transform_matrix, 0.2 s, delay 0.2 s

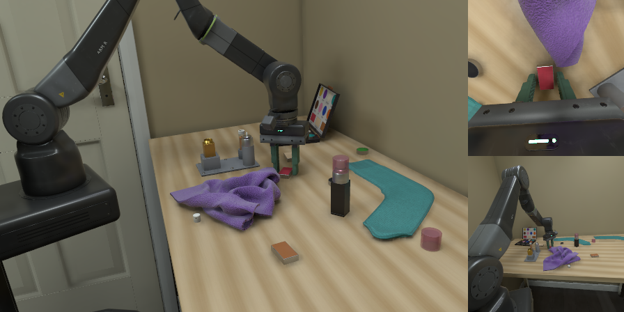R 542 -311 17, 0 0 -100, -52 85 0, 38. Base. Camera -64 -1005 391, 52 79 -34, 82 -57 -8
matrix: -0.853 -0.523 0.004 0.542 -0.523 0.853 0.003 -0.311 -0.005 0.000 -1.000 0.017; gripper: 0.038
base: 0.000 0.000 0.000

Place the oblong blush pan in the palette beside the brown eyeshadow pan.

matrix: -0.853 -0.522 0.007 0.542 -0.522 0.853 0.002 -0.311 -0.007 -0.002 -1.000 0.017; gripper: 0.024
